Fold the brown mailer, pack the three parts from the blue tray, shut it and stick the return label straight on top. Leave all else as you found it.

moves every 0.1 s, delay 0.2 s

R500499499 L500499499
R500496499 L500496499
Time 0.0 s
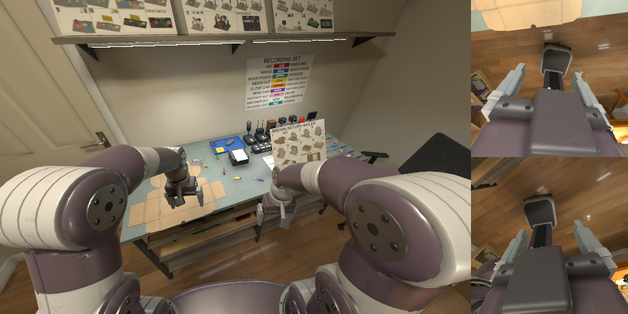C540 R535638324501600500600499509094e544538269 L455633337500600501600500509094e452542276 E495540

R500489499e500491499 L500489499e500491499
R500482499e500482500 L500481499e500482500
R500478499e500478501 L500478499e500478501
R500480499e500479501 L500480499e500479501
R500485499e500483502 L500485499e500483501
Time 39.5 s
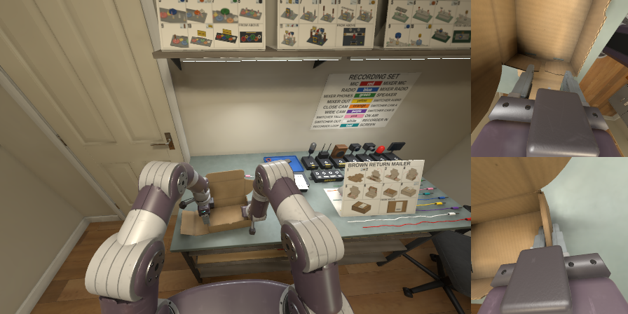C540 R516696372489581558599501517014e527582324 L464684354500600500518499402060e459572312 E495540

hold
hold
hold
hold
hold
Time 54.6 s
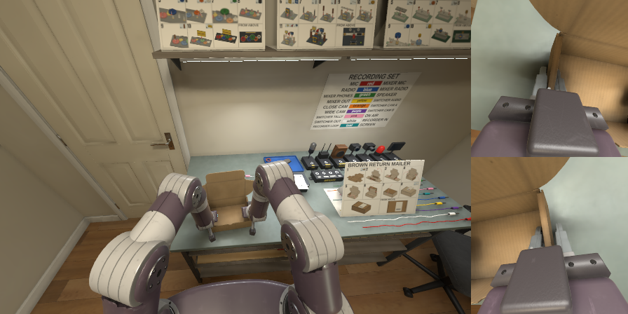C540 R517697372490581557599500517026e527582324 L464696363490582557598500518014e466583312 E495540

hold
R501499500501499500504 L497508499501498505512
R501494501 L494510498501495508500
R500486500500498502500 L495510498501496506500
R500479497497498503500
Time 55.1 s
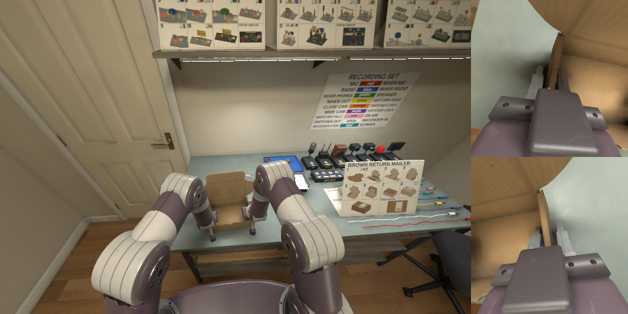C540 R517696372490581557598500517030e527582324 L463697363486582556598503520026e467583313 E495540

R500473495492498502500
R500469494487500499500 L499508500503500501504
R503469494483501496500 L502500501504502498500
R507471494482501495500 L505491503504505494500
R513474494481500495500 L504486502504506492500
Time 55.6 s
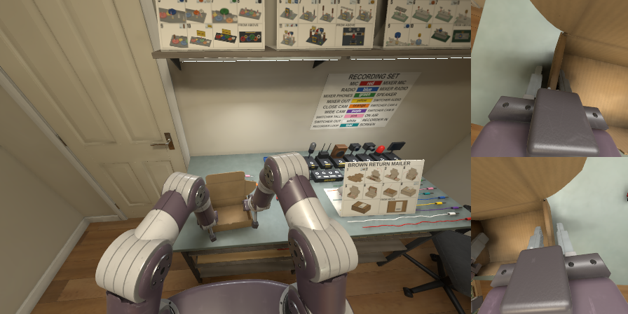C540 R517683370488588546598503519030e531570318 L463697362483582554598505522030e468583313 E495540

R519477493481500495500 L502486499503506491500
R520479491481500495500 L501487496502507490500
R519482490482501496500 L500486496500506491500
R520490486488502497500 L500479495494503495500
R522497481496503498500 L501473495488500498500
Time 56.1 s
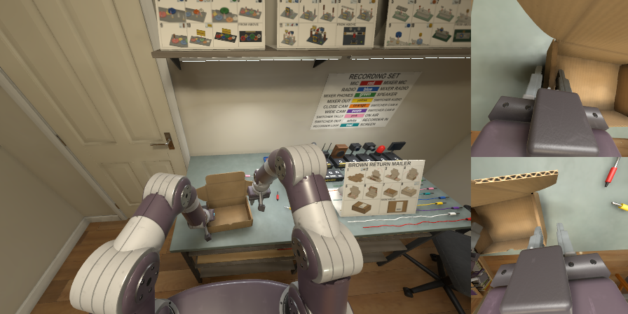C540 R526671366497599515598500518030e535561313 L464691362503581558599489510030e461578308 E495540

R528501473500503499500 L500475493486499500500
R534502466500504499537 L498480494488499501500
R538502462501504498500 L497484495489499501500
R540502461501504498500 L497486496490498501500
R540502461500504499500 L494487495490498501500
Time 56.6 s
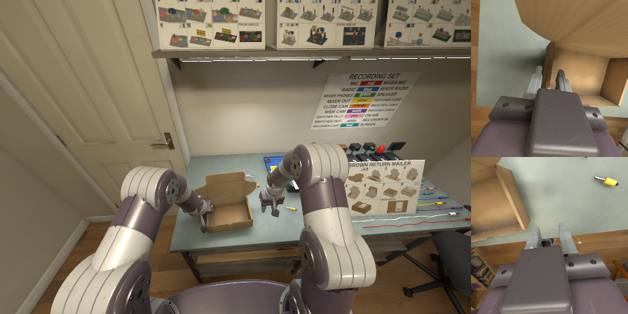C540 R541670353500600509599499512053e542556309 L464679359505591542599489512030e457567302 E495540

R540502461500504499500 L491488493490499502500
R540502460501504498500 L490489493490499502500
R540502460501504498500 L490489493490499501500
R538502463500504498500 L491490493490500501500
R535502466500504498500 L492491492490500501500
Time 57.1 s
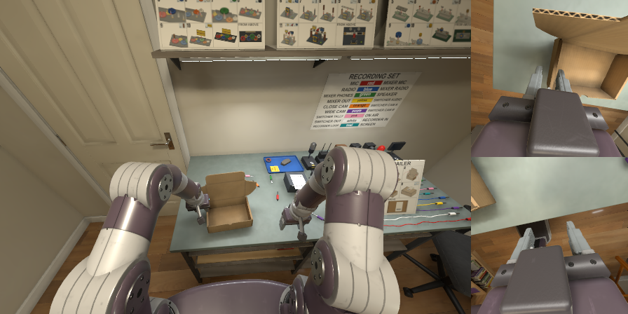C540 R562671333502599511600498505067e553552298 L460673356502597525598494517030e455562300 E495540

R529501472500503498500 L492491492490499501500
R523501477500503498500 L492492491490500501500
R513501486 L491495484493501501500
R505501494500501499500 L489498476497502500500
L485500466498502500500
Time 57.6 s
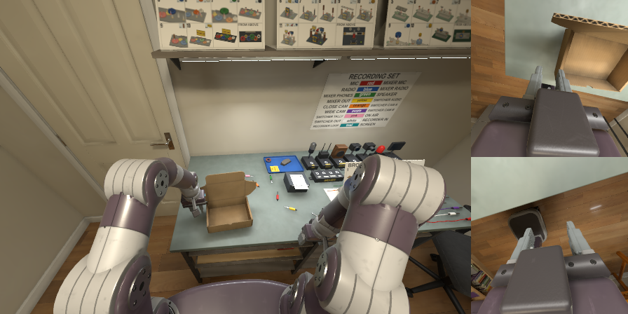C540 R578672319504599512600496499067e561551289 L455668351500600507599499517030e453560300 E495540

L481500458498502500500
L478500452498502500500
L478500450498502501500
L479500452497503501500
L481500456
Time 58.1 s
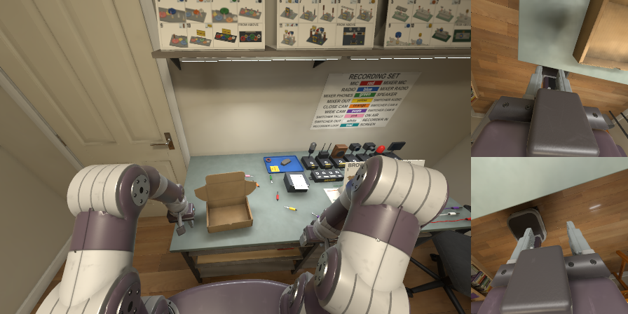C540 R578673319505599512600495499067e562551290 L446669332501600504599499514030e449555291 E495540

L484500464497502500500
L488500472497502500500
L493500484
L497500494499501501500
hold
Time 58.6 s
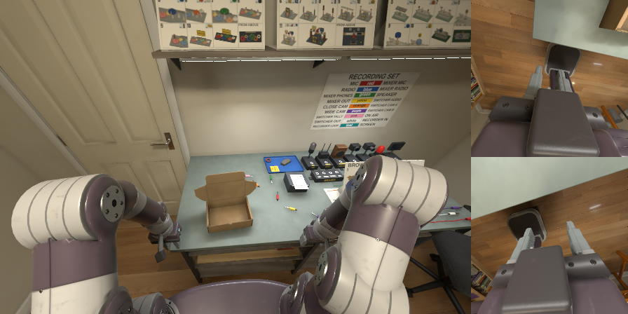C540 R578672319505599512600495498067e562551290 L438669313501600501600499510030e445551280 E495540

L500500500
hold
hold
B500499502
B498497506
B496494513
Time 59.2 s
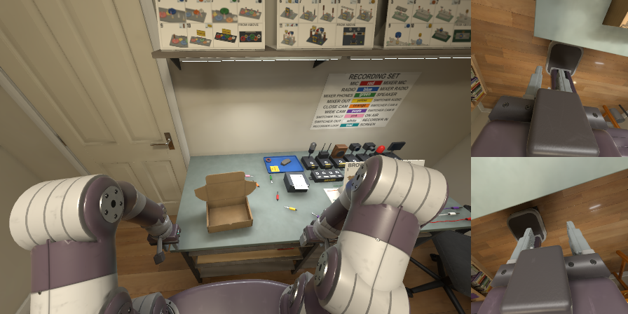C540 R578673319505599512600495498067e562551290 L438669312500600500600500509030e445551280 E495540

B494491520
B492487527
B489484534
B488480541
B486477547
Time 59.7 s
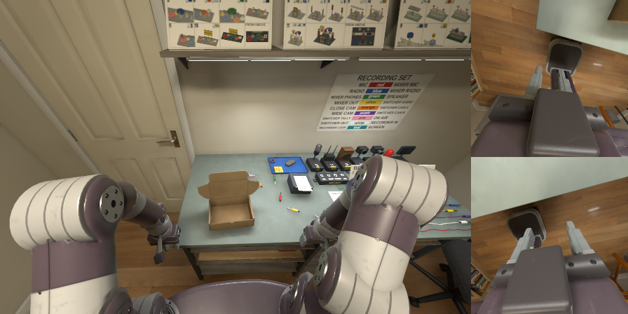C540 R579672319505599512600495498067e562551290 L438669312500600500600500509030e446551280 E495540

B485475553
B483472559
B482469564
B481467568
B480465573
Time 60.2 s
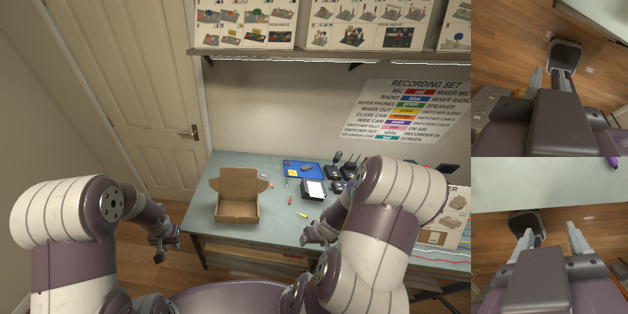C540 R579673319505599512600495498067e562551290 L438669312500600500600500509030e446551280 E495540

B479463576
B478462579
B477461582
B477460584
B476458586
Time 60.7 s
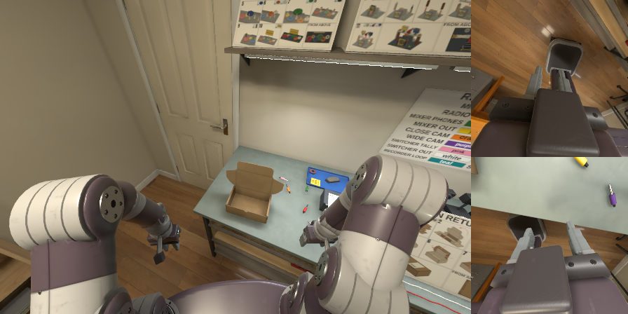C540 R578673319505599512600495498067e562551290 L438669313500600500600500509030e446551280 E495540

B476458586
B476458586
B477458586
B477458585
B477460583
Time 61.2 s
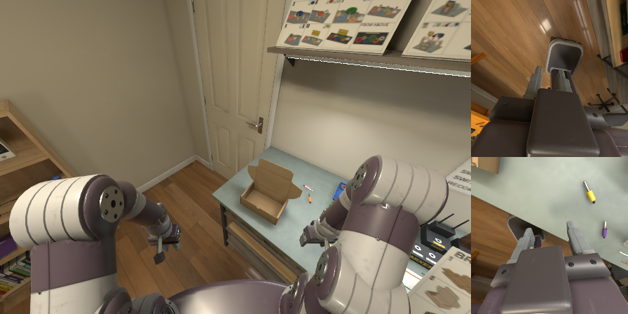C540 R578673319505599512600495498067e562551290 L438669313500600500600500509030e445551280 E495540

B477461582
B478462579
B479463575
B481466571
B482468567
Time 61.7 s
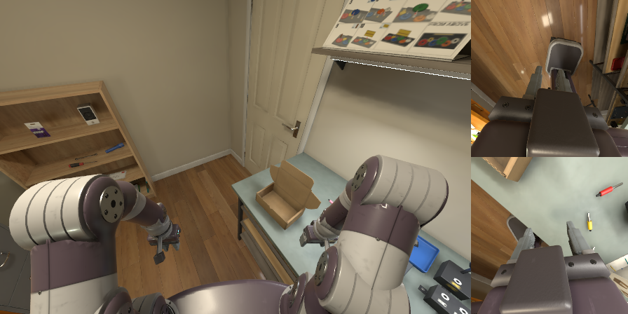C540 R578672319505599512600495498067e562551290 L438669313500600500600500509030e446551280 E495540

B482470562
B483473557
B485476551
B487478545
B489481539
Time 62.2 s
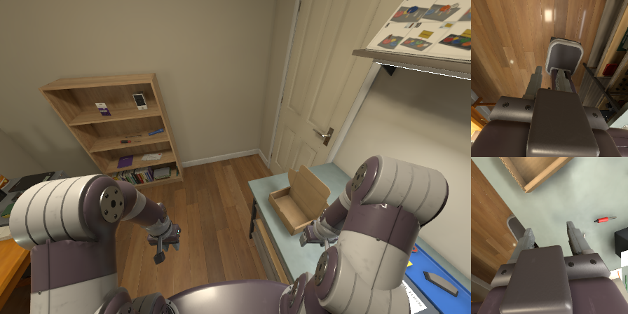C540 R578673319505599512600495498067e562551290 L438669313500600500600500509030e445551280 E495540

B491485532
B492488525
B494492518
B497495511
hold
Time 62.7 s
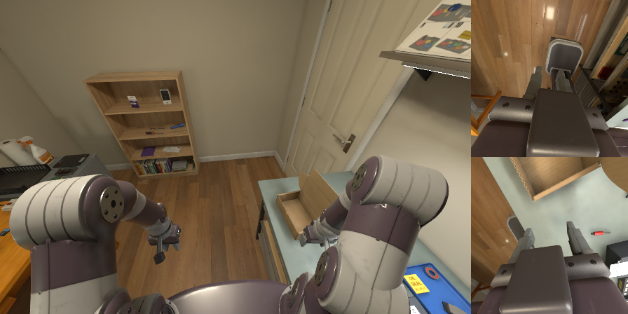C540 R578673319505599512600495498067e562551290 L438669312500600500600500509030e445551280 E495540

hold
hold
hold
hold
E497500
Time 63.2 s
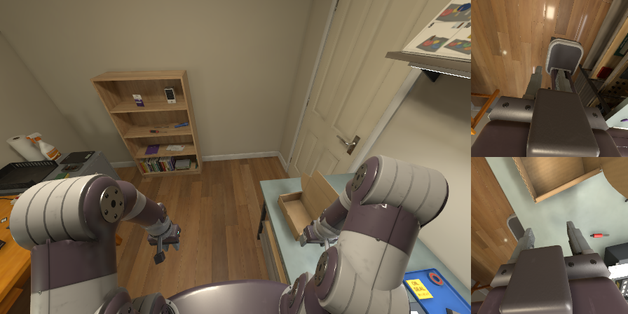C540 R578673319505599512600495498067e562551290 L438669312500600500600500509030e445551280 E495540

E482500
E455500
E421500
E390500
E366500
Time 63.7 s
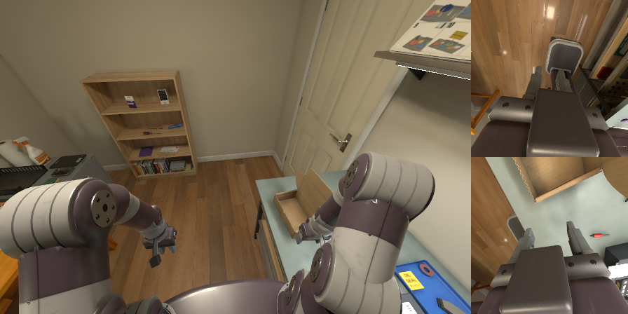C540 R572673324504599512600495505067e558551294 L433669308500600500599500515030e442551276 E491540

E353500
E352500
E364500
E387500
E420500
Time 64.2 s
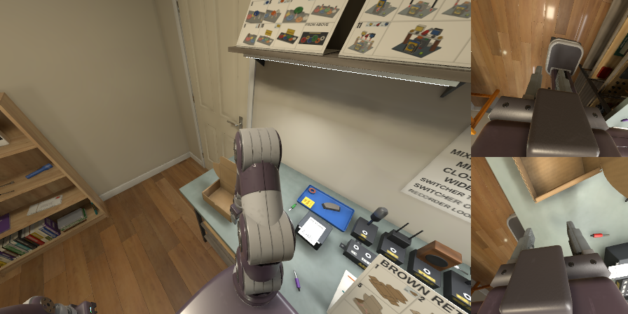C540 R497673347495599512575495566067e504551315 L398669248500600500567500574030e425551229 E453540

hold
hold
hold
hold
hold
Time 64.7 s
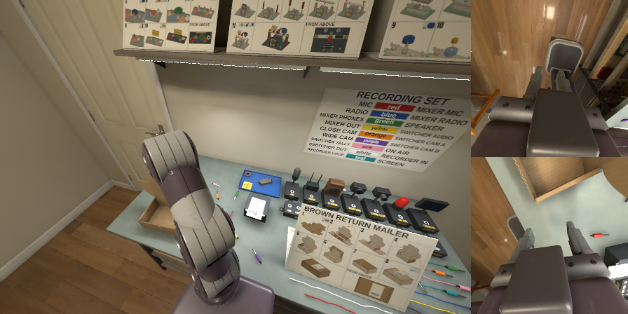C540 R449673335491599509541495591067e469551309 L399669204500600500531500595030e432551198 E428540

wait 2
R507500510502503501500
R514500522503505503500
R522501533503506503500
R528501540504507503500
R531502545504507503500
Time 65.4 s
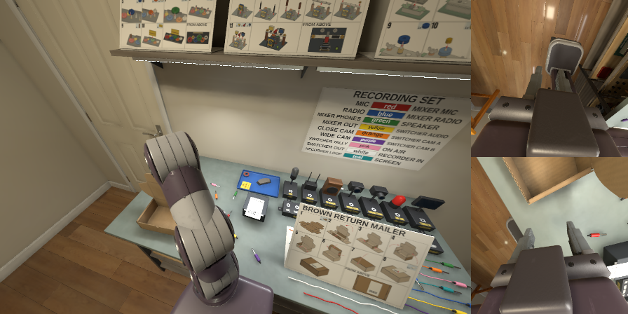C540 R451673339489599512544494590067e471552309 L399669203500600500531500595030e432551197 E428540

R532502548504507503500
R532502549504507503500
R533502549504506503500
R533501548504506503500
R533501548505507503500
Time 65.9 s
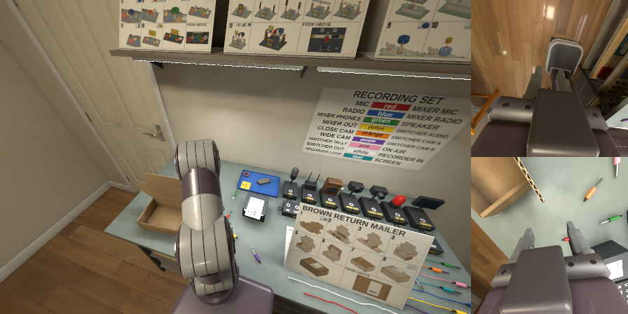C540 R466674363484597518555493584067e481559316 L399669203500600500531500595030e432551197 E428540

R532501548505507503500
R532501548504507504500
R532501549504507504500
R532501549504506504500
R532500549504506504500
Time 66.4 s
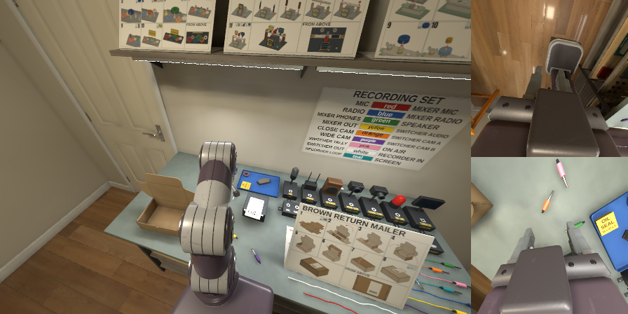C540 R483675389480595526564493576067e491568328 L399669203500600500531500595030e432551197 E428540

R532500549504507504500
R533500549504507504500
R532500548504506504500
R532500548504506504500
R531501548505506505500
